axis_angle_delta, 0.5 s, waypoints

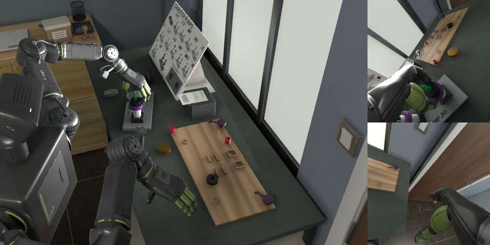R 425 -2 281, 0 0 -100, 100 0 0, 96, tips 15 -12 123, 21 106 124, 4 106 125, -13 107 122, -28 104 102. L 169 627 121, -1 0 -100, -100 7 1, 50, tips 15 -15 124, 22 -79 125, 4 -79 125, -12 -80 122, -28 -82 110. Base. Camera 565 -705 1183, -11 75 -65, 99 15 0

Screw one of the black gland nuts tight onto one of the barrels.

right position: 0.0 0.0 0.0; rotation: 0.96 -0.26 0.05 0.1
left position: 0.0 -0.1 0.2; rotation: 0.02 -0.01 1.00 34.8; gripper: 4.8; thumb: 0.0 -0.3 0.0; index: -0.1 0.2 0.0; middle: 0.0 0.2 0.0; ring: 0.0 0.2 0.0; little: 0.0 0.2 0.0
base: 0.0 0.0 0.0
